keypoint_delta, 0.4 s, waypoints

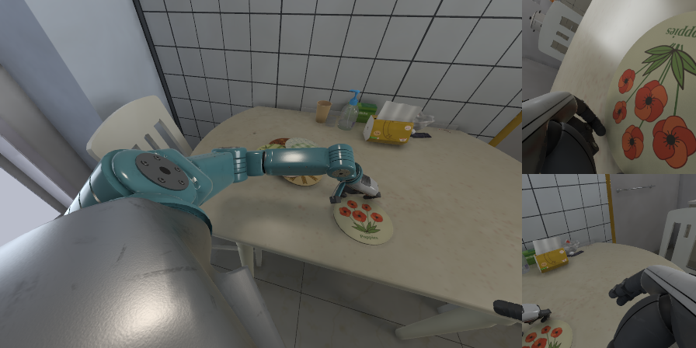R 343 262 68, -28 68 68, 92 0 38, 96, tips 15 -12 123, 21 106 124, 4 106 125. L 310 480 392, 6 94 34, -99 2 13, 33, tips 16 -14 109, 15 -81 111, 6 -44 74. Camera 1232, 0 69 72, 100 0 0

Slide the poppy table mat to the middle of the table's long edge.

R500500500 L496502468493500501502501499t500500500i500500500m500500500
